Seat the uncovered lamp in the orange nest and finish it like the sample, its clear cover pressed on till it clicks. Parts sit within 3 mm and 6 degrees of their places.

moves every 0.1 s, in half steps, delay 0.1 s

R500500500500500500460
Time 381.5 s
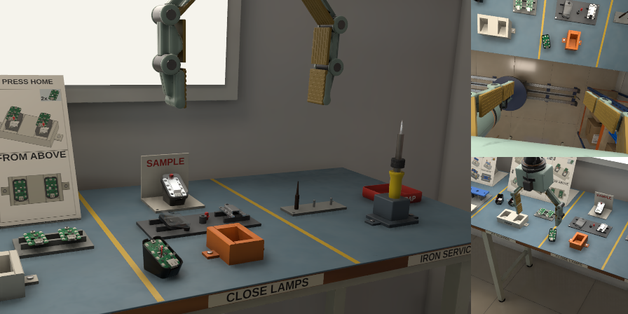C512 R505517412500600500589500545176e467348340

R496504505502500501460
R492510509503498503460
R484524520506494505460
R473538533509490508460
R463552545514488509460
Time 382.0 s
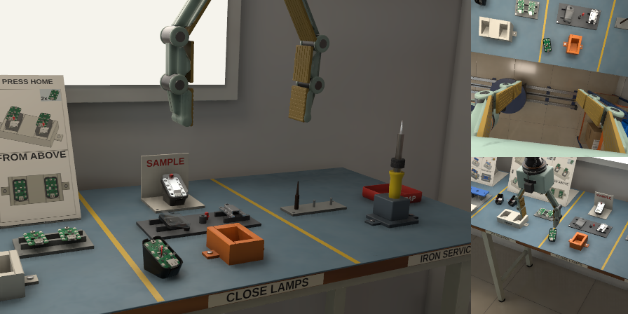C512 R501522417497600504587501549136e469350344

R456562554518486512460
R452568559521484515460
R453570560521484515460
R453568560521484515460
R455566559521484515472
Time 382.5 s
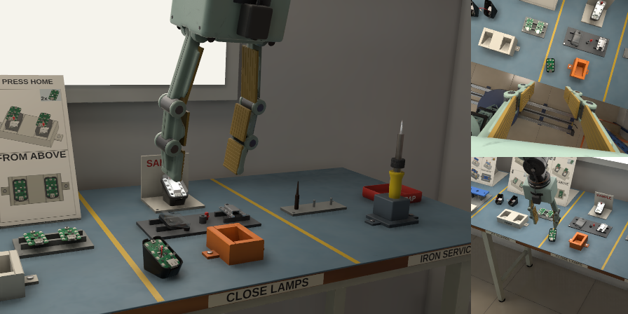C512 R490539431485598516580502560077e473357356

R457568555521486515500
R461576551520488514500
R467580543517490511500
R477576531512494507500
R486560517
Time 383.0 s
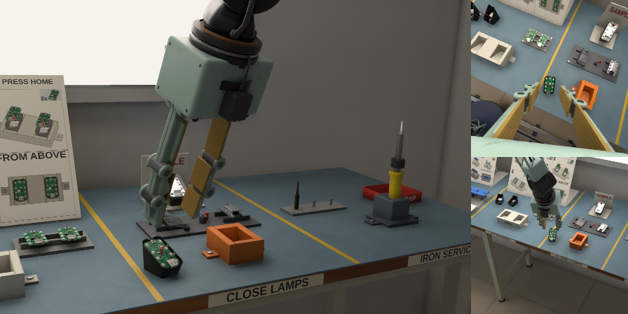C512 R479560444473593526572501570056e480373374

R494540508
R497522503
R500508500
hold
hold
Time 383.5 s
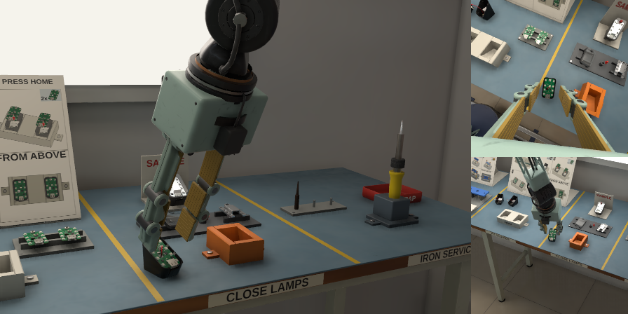C512 R478568446472592528572500570056e483381381

R497508500
R495518503
R491526508
R488530508
R492526506
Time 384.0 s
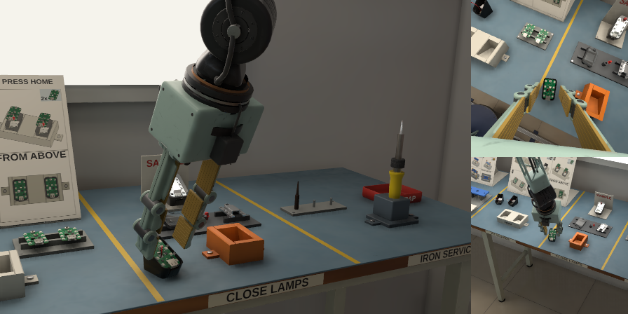C512 R476573447472592528572500570056e483384385

R496516505
R499504502503498500500
hold
R500500500500500500500
R500500500500500500477
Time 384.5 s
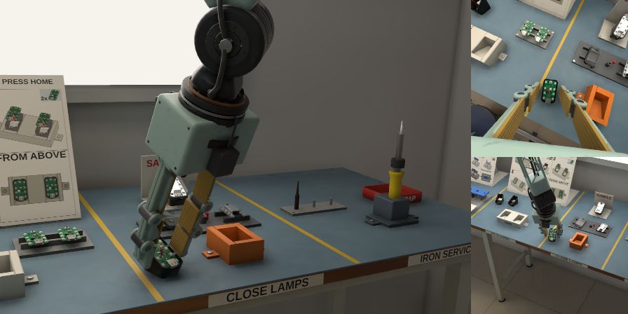C512 R475575447472591529571500570056e483386387

R500500500500500500500
hold
hold
hold
hold
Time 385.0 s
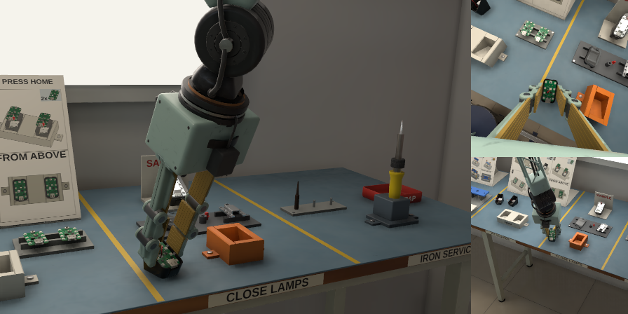C512 R475575447472591529571500570037e483386387

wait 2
R500492500
R500480500
R500462500
R500450503498500499500
R509454508494504498500
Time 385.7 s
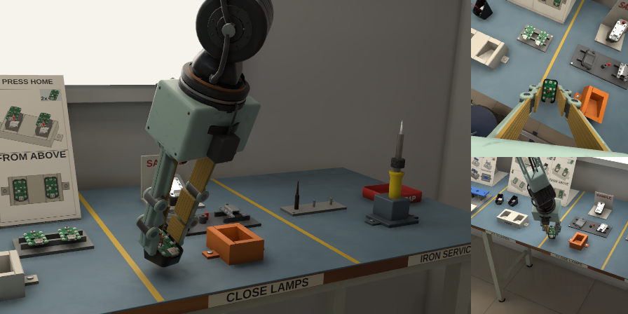C512 R476567448472592529571499570037e481381382

R520464519491508495500
R530482527488510493500
R536494532488510490500
R539500534486512489500
R538500536486514489500
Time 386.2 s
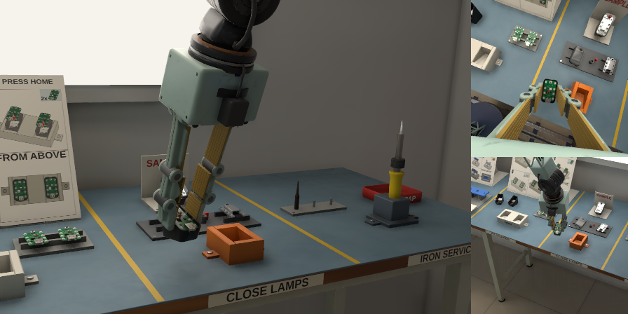C512 R484562455480596520577503563037e478379382

R536500535487514487500
R538500536486514486500
R542500540484516485500
R548500542484516485500
R545502540486514486500
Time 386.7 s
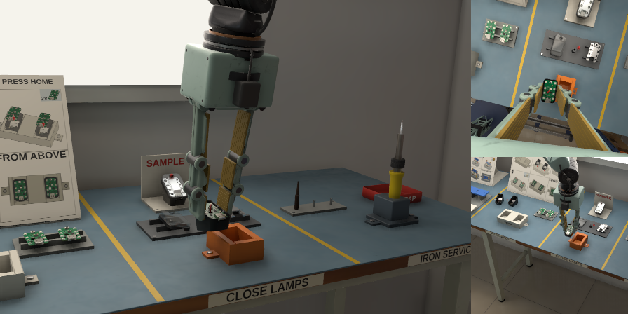C512 R495562465492599507586503552037e476386389

R537502533487512487500
R525506523490510490500
R513508513496506492500
R505506504
R502502501501500498500
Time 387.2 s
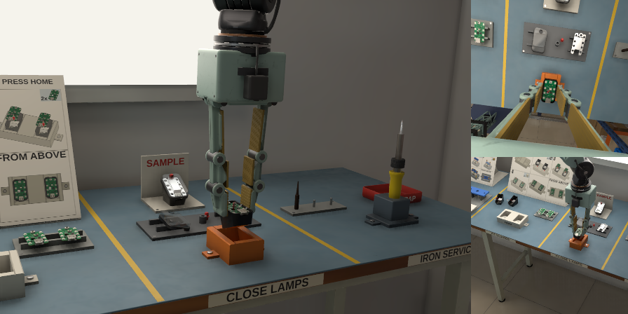C512 R502563471500600500589500545037e476392395

hold
hold
R498512499
R498522499
R500530500
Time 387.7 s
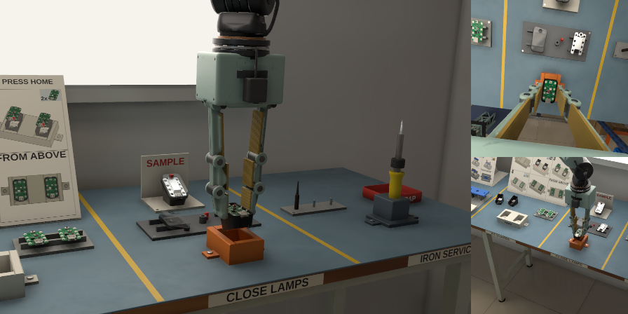C512 R502565470500600500589500545037e476392395

R500530500501500498500
R500524500
R500516500
R500506500
R500504500500500500512
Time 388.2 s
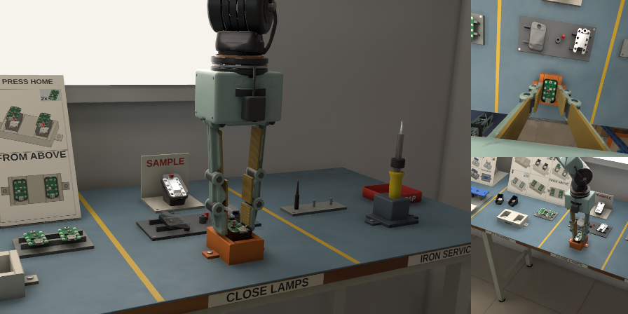C512 R502571470501600500589499545037e476396398

hold
hold
hold
hold
hold
R500490500
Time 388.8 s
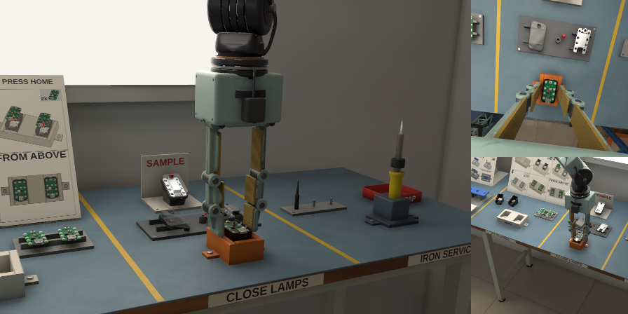C512 R502571470501600500589499545050e476396398

R499480502
R498470512
R500470526
R499480551499502502500
R499492574499504502479
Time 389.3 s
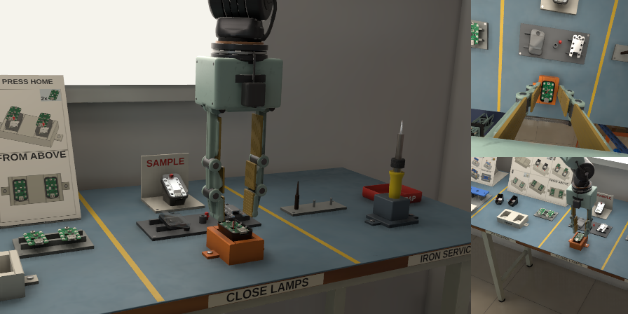C512 R502565474501600501589499545050e475394397

R498502591500504500500
R497502598
R497504601503504500500
R500510598503504500500
R499520580
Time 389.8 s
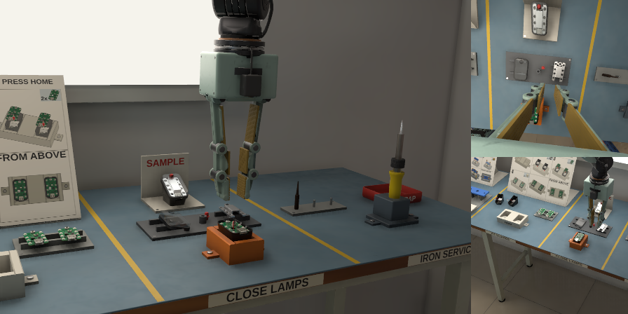C512 R502565500500600498591501541029e474409408

R497530560506502499500
R499530533506502499500
R500524513
hold
R500506500
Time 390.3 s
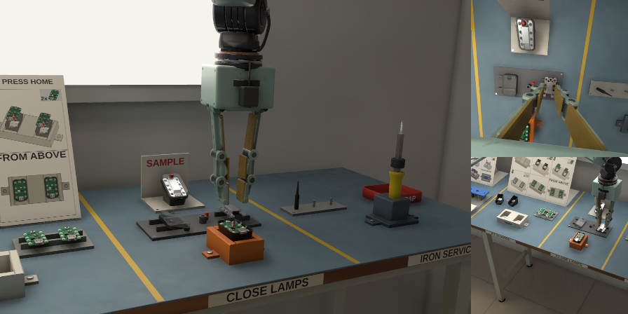C512 R501571510500600499591501540029e474423416

hold
R500500500
hold
R500508500
R500518500
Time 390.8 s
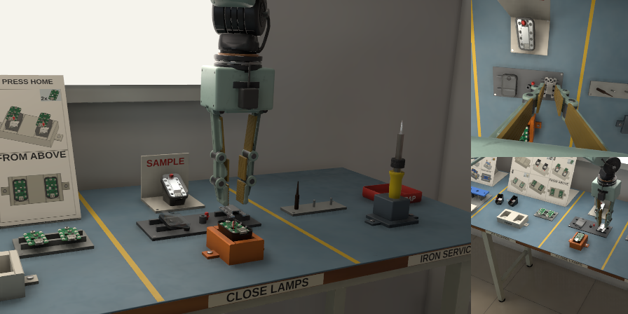C512 R501572510500600500591500540029e474422415

R500520500
R500514500
R500506500
hold
hold
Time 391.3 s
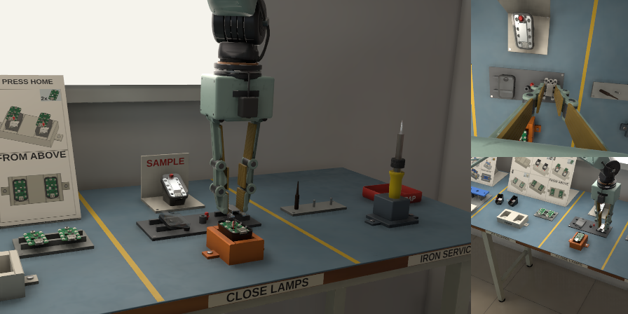C512 R501575510500600500591500540029e474424416

R500500500500500500483
hold
hold
hold
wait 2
R500492500
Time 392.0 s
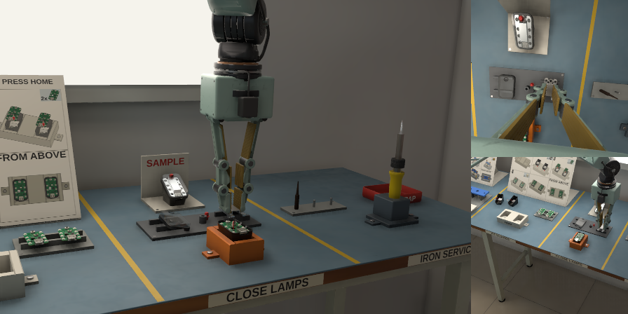C512 R501575510500600500591500540016e474424416

R498482499
R499464492
R501452480
R503454456
R502466432499498502500
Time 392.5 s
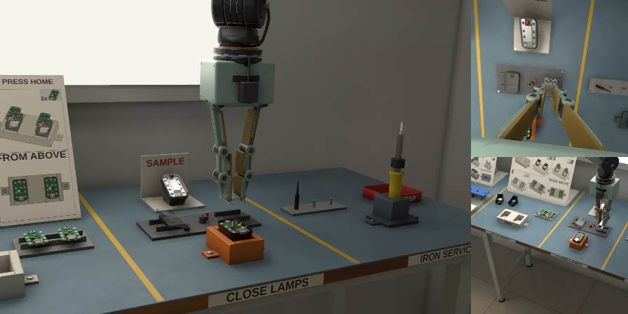C512 R501566505500600501591499540016e474414411

R501484413497496500500
R502494406497496500500
R503500404496496502500
R504500407494496501500
R502500422
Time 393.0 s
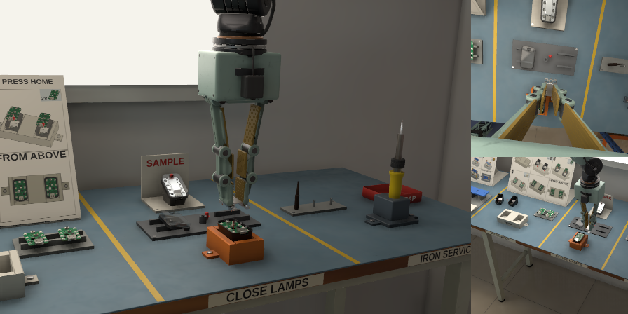C512 R502563483500600502590499543016e475399401

R499502438494498501500
R501506457
R502506476
R502504491
hold
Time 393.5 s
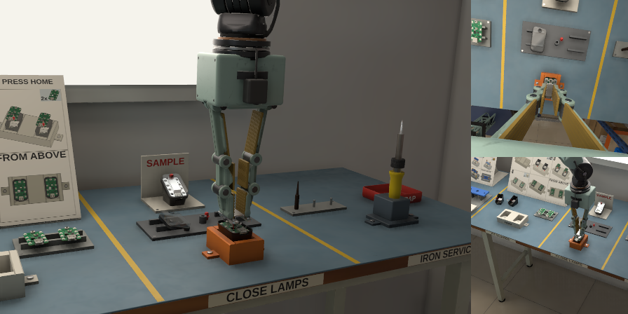C512 R502564470500600500590500544016e476392395

hold
hold
R500508500
R500516500500498500500
R500518500
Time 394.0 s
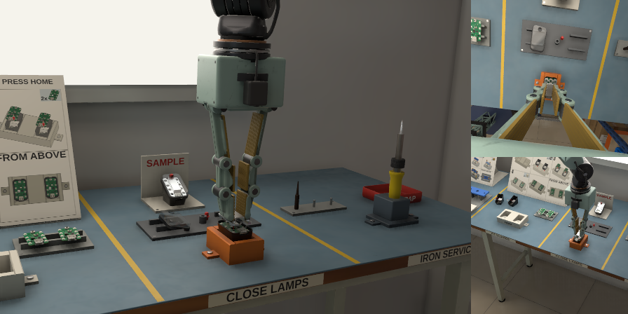C512 R502566470500600499589500545016e476394396

R500514500
hold
R500502500500500500510
hold
hold
